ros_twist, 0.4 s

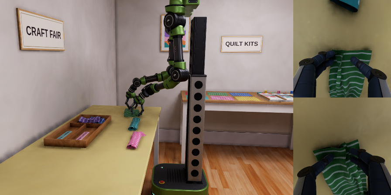R 434 -170 832, -14 0 -99, -99 7 14, 40, tips 0 -30 145, 12 27 147, -12 27 147. L 377 51 829, 23 0 -97, 97 11 22, 40, tips 0 29 146, 12 -27 147, -12 -28 147. Base. Camera 159 2000 1326, 7 -98 -18, -100 -7 1

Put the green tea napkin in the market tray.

right_twist: {linear: {x: -0.015, y: -0.002, z: -0.002}, angular: {x: 0.00, y: -0.14, z: 0.00}}
right_gripper: {position: 0.044}
right_thumb: {thumb_x: 0.000, thumb_y: 0.000, thumb_z: 0.000}
right_index: {index_x: 0.000, index_y: 0.000, index_z: 0.000}
right_middle: {middle_x: 0.000, middle_y: 0.000, middle_z: 0.000}
left_twist: {linear: {x: -0.010, y: -0.003, z: -0.002}, angular: {x: -0.01, y: 0.22, z: 0.00}}
left_gripper: {position: 0.044}
left_thumb: {thumb_x: 0.000, thumb_y: 0.000, thumb_z: 0.000}
left_index: {index_x: 0.000, index_y: 0.000, index_z: 0.000}
left_middle: {middle_x: 0.000, middle_y: 0.000, middle_z: 0.000}
cmd_vel: {linear: {x: 0.000, y: 0.000}, angular: {z: 0.000}}
